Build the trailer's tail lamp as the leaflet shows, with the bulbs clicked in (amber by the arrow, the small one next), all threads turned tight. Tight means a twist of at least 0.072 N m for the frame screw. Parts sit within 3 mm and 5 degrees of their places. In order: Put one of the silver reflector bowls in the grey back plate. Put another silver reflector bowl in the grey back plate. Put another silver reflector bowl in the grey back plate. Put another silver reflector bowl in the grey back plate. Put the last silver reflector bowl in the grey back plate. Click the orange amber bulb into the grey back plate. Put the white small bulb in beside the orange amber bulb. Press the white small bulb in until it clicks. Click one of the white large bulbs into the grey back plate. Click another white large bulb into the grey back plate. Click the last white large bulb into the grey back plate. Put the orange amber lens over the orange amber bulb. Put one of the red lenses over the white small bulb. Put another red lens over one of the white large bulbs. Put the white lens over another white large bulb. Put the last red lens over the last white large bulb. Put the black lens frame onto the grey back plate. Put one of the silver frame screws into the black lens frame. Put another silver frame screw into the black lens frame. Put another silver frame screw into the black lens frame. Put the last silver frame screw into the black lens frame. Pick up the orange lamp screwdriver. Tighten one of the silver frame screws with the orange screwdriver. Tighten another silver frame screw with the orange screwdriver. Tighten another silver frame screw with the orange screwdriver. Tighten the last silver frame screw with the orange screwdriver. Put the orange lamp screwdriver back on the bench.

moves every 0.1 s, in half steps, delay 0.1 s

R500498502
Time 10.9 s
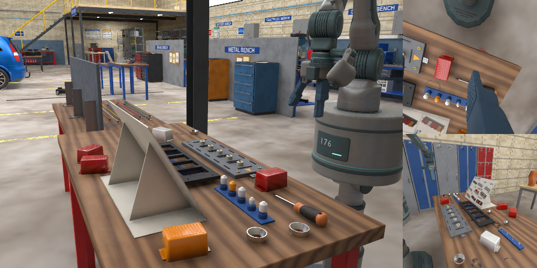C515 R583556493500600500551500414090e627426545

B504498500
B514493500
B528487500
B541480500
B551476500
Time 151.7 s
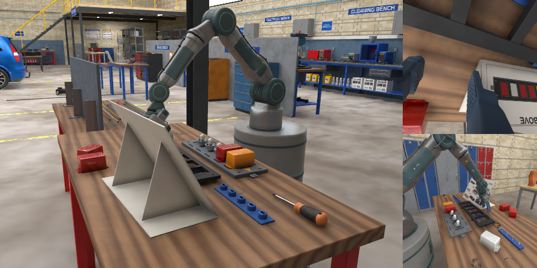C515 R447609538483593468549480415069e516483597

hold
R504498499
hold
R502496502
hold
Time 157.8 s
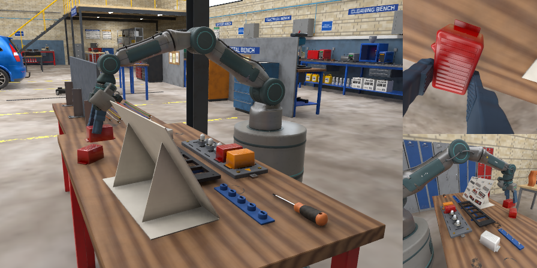C515 R402586557480597488552500414054e497500601

R617492549
R622494540
R624496531502502498500
R627496522
R627496514502504498500
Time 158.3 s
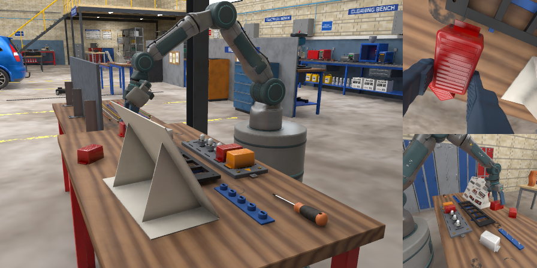C515 R431585568479597489550501413054e517476610

R628496510
R627498504
R628498500499502496500
R628498496499504496500
R627496494
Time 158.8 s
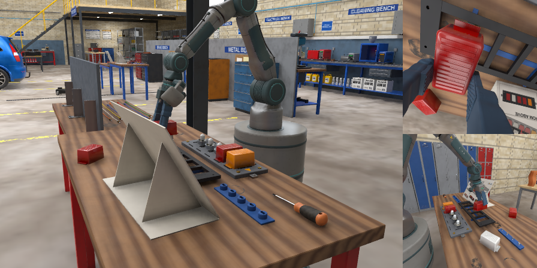C515 R466585569479597489547500412054e542462616

R627496492
R626498490500502498500
R626500490
R627502492500502498500
R625506492500502498500
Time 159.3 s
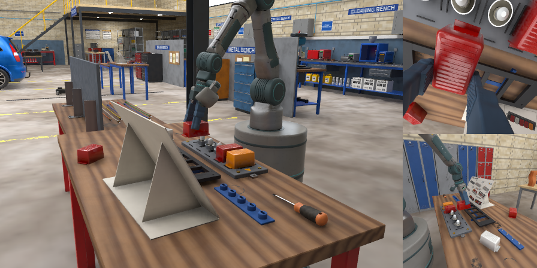C515 R494585567479597490546501411054e556457620

R615514492
R584534492
R548552495
R520556498
R506544501
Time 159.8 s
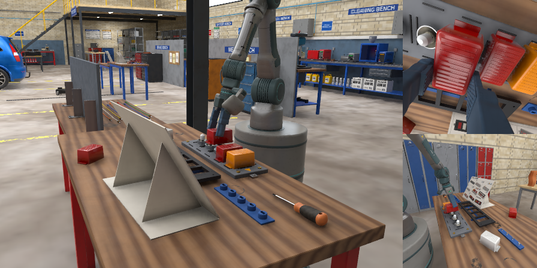C515 R515593566479597490545501411054e564456621

R502522502
hold
hold
hold
hold
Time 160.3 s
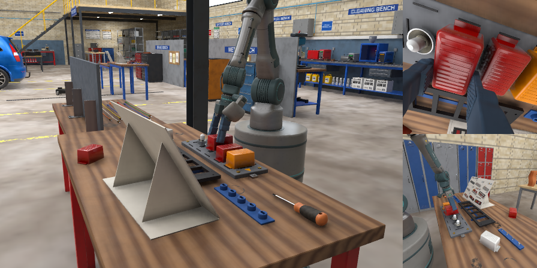C515 R515597566480597490545500411054e560457617

hold
hold
R498498500
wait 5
R502500502
R502504502
R502508502
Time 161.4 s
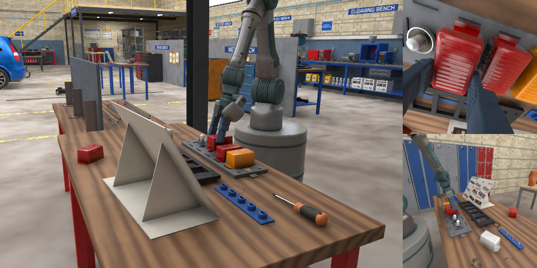C515 R515598566480597490545500411054e560457616

R500510502
R500510502
R500510502
R502510502
R502510502
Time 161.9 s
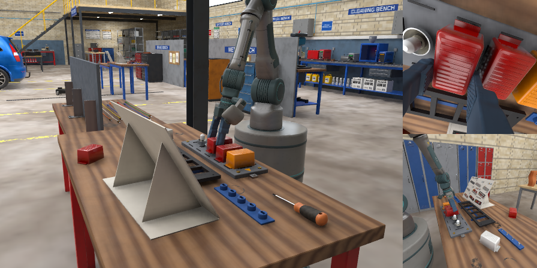C515 R515601565480597490545500411054e558458613

R502510502
R500510502
R500508502
R500504502
R502498502
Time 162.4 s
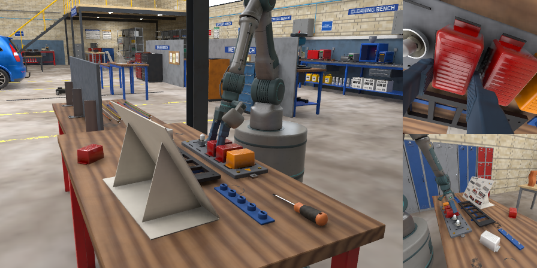C515 R515603565479597490545501411054e557459611

R502496502498500500504
hold
R500498502500500500500
hold
R500498502
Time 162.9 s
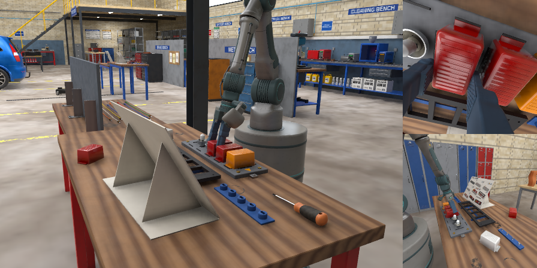C515 R515603565479597490545500411054e557459611

R500498502500500500515
hold
hold
hold
R502492502
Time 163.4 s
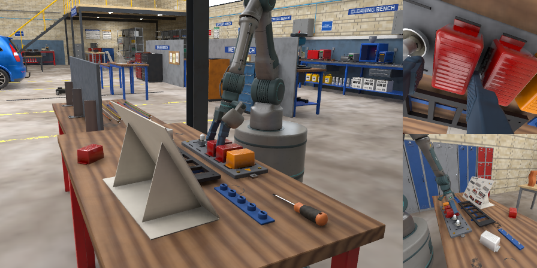C515 R515603565479597490545501411069e556459611

R502470502
R499446504498502500500
R480426522497512496500
R456422545497524494500
R430440569498534490500
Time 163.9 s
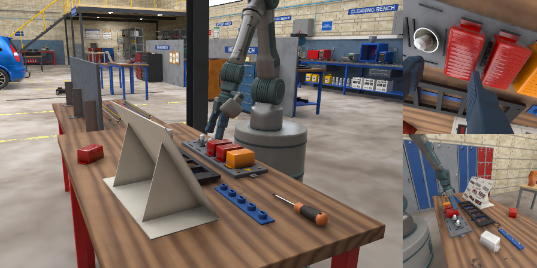C515 R511590569481598490538498407069e563455623

R413468588498538490500
R400488597498544488500
R399496601498548490500
R401498601500550490500
R403500600500550490500
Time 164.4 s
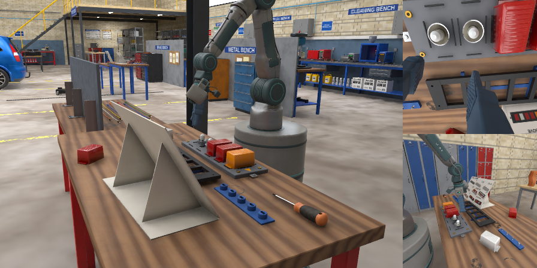C515 R490586589487599492505493400069e559455627

R403500600502552489500
R401500601502552491500
R401500601504550491500
R403502598504548491500
R406506595505544493500
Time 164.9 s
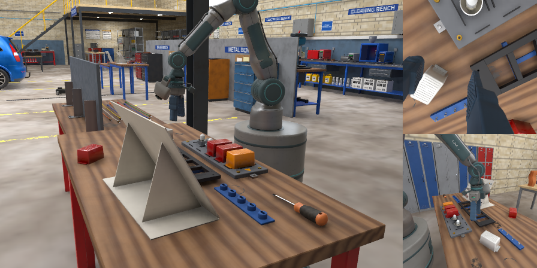C515 R466586614495600496462495408069e542459629

R413512590505538495500
R427522575506530497500
R444532558504522497500
R468538535504516499500
R487534517504510499500
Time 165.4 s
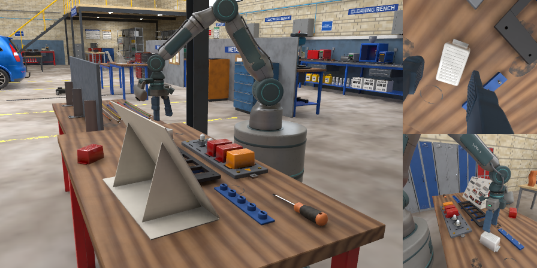C515 R447592633500600499437499422069e521469635

R499520504502504502500
R500506500
hold
hold
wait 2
R504498497
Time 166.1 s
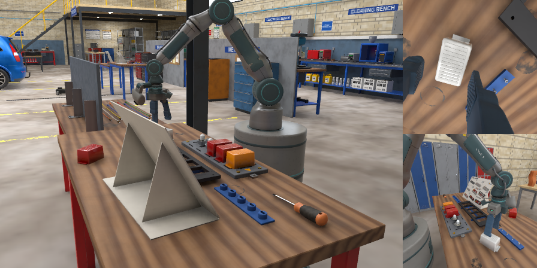C515 R446595633500600500436500423069e519470635

hold
hold
R504496499
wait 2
R509516502
R515534503
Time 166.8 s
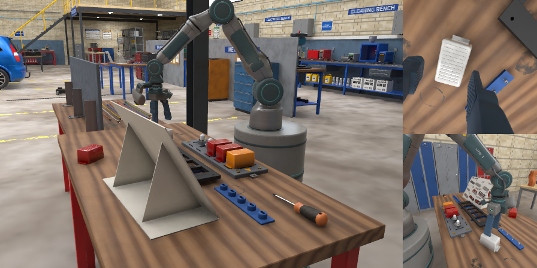C515 R446595633500600500436500423069e520470635

R515548503
R508546500
R507538503
R507524505
R505508503
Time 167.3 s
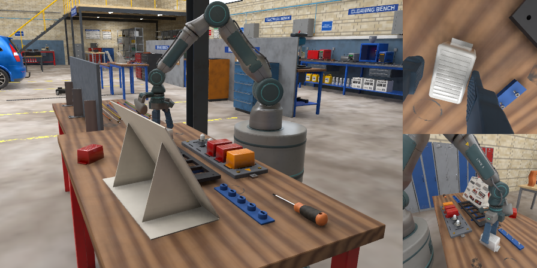C515 R448607634500600500436500423069e514474635

hold
hold
R502498500500502500478
hold
R502498500500500500500
hold
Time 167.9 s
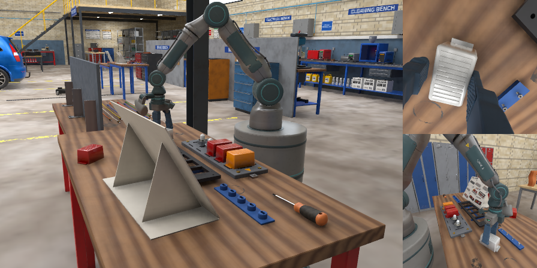C515 R449607634500600500435500424054e514474636

hold
hold
R504484499
R504462499500498500500
R509432494500492500500
R518404486500480500500
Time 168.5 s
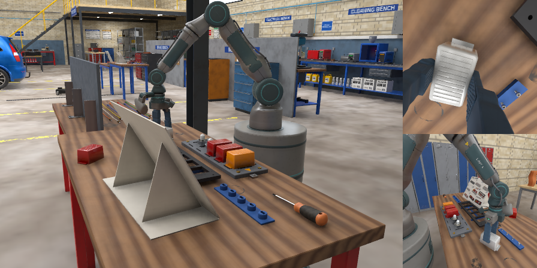C515 R449604634500600500436500423054e516472636

R539398470500468500500
R564412451500460500500
R587440434500456500500
R599464424500452498500
R605484421500448498500
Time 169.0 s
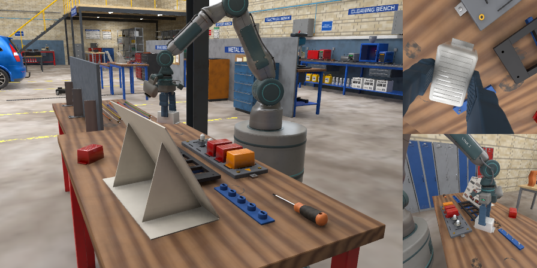C515 R460584625499600500459500409054e536461633

R604494419500446498500
R606498418500446498500
R606498418500446498500
R606500418500448498500
R606502418498450498500
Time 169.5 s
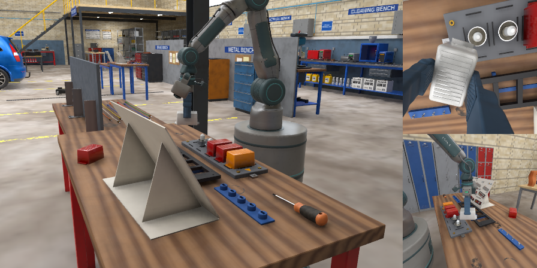C515 R488582603499600501509501400054e558455629

R603512423497454496500
R596522428497460496500
R575540443497470496500
R546556465498480498500
R522562486
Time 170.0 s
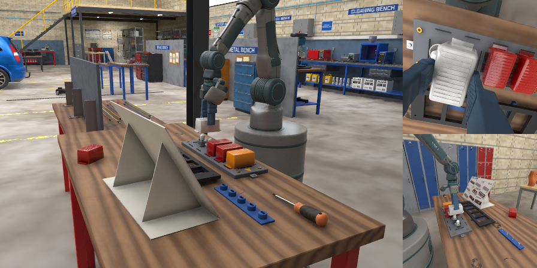C515 R509586587499600501540501408054e563455628

R506552497
R502532502500500500500
R503512504
R502502502
hold
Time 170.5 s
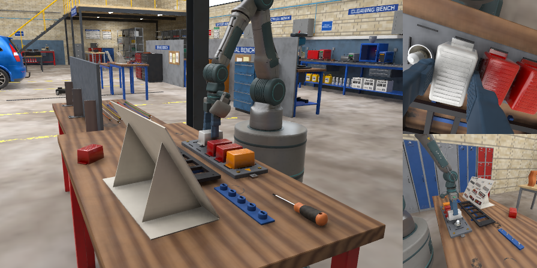C515 R512597585500600500544500410054e556457621

hold
hold
hold
R501496504
hold
R501498504
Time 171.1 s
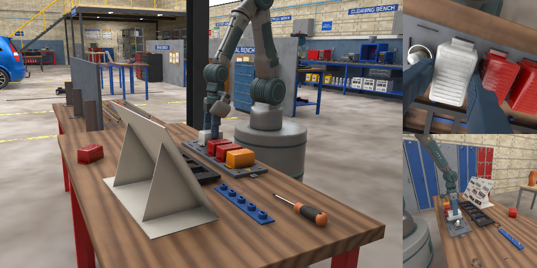C515 R512597585500600500544500410054e556457621

hold
hold
hold
R502498500
R502500500498500500500
R502502498
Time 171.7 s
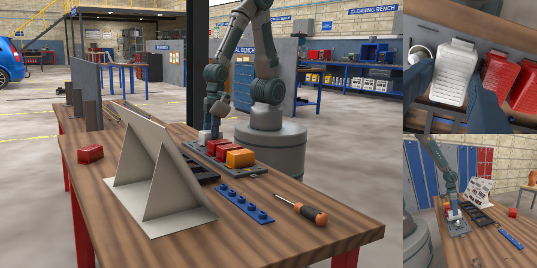C515 R512597585500600500544500410054e556457621

R502506500
R502508500
R502510502
R502510502
R502510502
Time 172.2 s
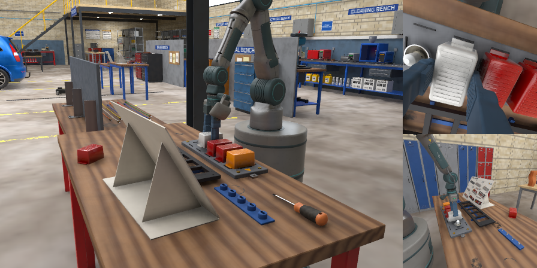C515 R512600585500600499544500410054e554457620

R500510502
R500510502
R500510502
R502508502
R502506502
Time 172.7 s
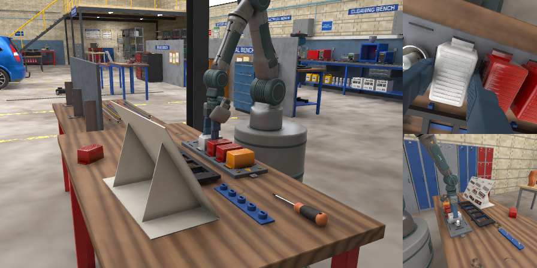C515 R512603585500600499544500410054e551458618

hold
R502498502
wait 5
R500498500500500502515
hold
hold
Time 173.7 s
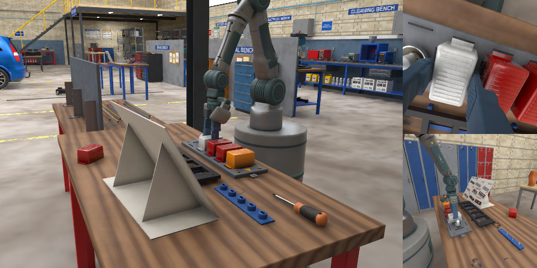C515 R512603585499600500544500410064e551458617

hold
R502486502
R502462500
R487438494500498500500
R457422490500492500500
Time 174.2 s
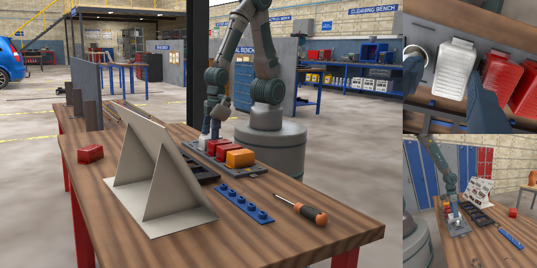C515 R511597584499600500544500410069e556457621

R419428483500486500500
R387454475500480500500
R368480470500478502500
R360494470500476502500
R362496470499476504500
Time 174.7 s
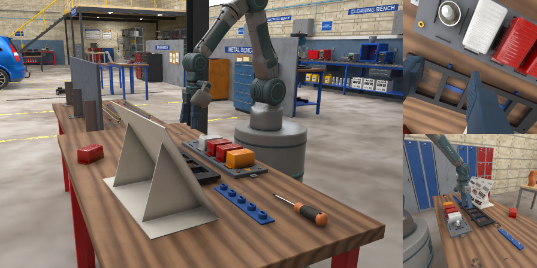C515 R487587579499600499557500418069e549459619

R362498470499474504500
R362500470499474504500
R360500470501474504500
R362500470501472506500
R361500468499472506500
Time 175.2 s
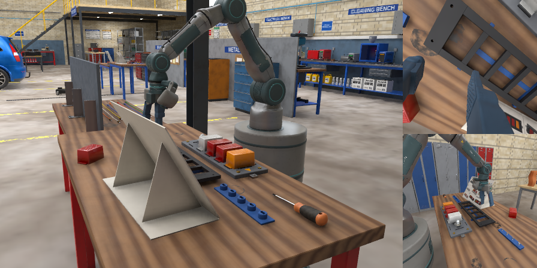C515 R452586571498600499574501432069e527470610

R361500468499474506500
R359502468499476506500
R364504469501476506500
R370506470501478504500
R381512474499482504500
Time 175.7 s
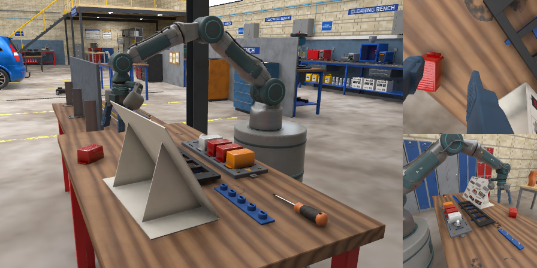C515 R417587563495600498587503451069e504490603

R400524477499486504500
R425534482499488504500
R457540490
R483534495500496502500
R498518498
